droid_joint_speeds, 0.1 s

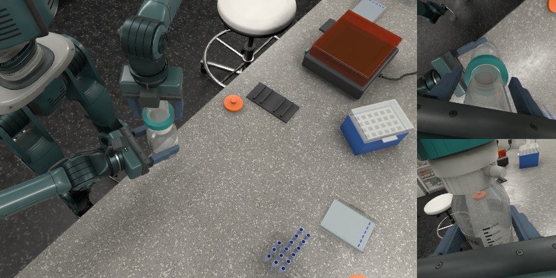R joints 52 46 -87 108 -102 -1 -20, 448 0 998, 40 88 -24, 91 -42 -1, 68. L joints 99 13 -92 89 -82 90 -166, 447 -7 1113, 1 0 -100, 89 46 1, 78. Torso joints 498. Base. Camera 746 -326 1743, -24 44 -87, 86 51 2

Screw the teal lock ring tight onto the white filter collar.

[-0.01, 0.00, 0.01, 0.00, 0.00, 0.01, 0.00, 0.47, 0.02, 0.05, -0.03, 0.02, 0.06, -0.09, 1.95, 0.29, 0.000, 0.000, 0.000, 0.00]
